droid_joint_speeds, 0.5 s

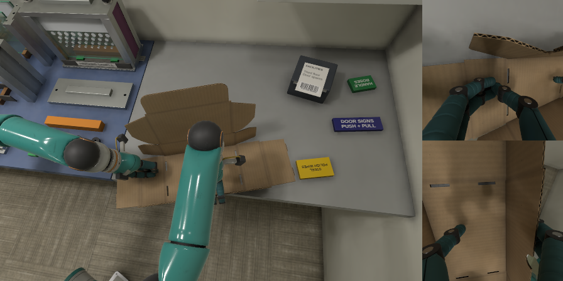R joints 111 34 -63 40 -102 99 -16, 670 -165 814, -8 -8 -99, -71 -70 11, 94, tips 0 -56 146, 12 55 147, -12 55 147. L joints 102 47 -68 98 -113 72 26, 588 14 796, 33 -24 -91, 59 -70 40, 0, tips 0 6 146, 12 -3 145, -12 -1 144. Torso joints 358. Base. Camera 544 -319 1505, 29 32 -90, 60 -79 -8

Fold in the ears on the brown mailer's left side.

[-0.01, -0.10, -0.03, -0.18, -0.02, -0.08, -0.08, 0.26, 0.000, 0.000, 0.000, 0.000, 0.000, 0.000, 0.000, 0.000, 0.000, 0.00, 0.00, 0.00, -0.01, 0.00, 0.00, -0.01, 1.00, 0.000, 0.000, 0.000, 0.000, 0.000, 0.000, 0.000, -0.003, 0.000, 0.000, 0.000, 0.000, -0.002]
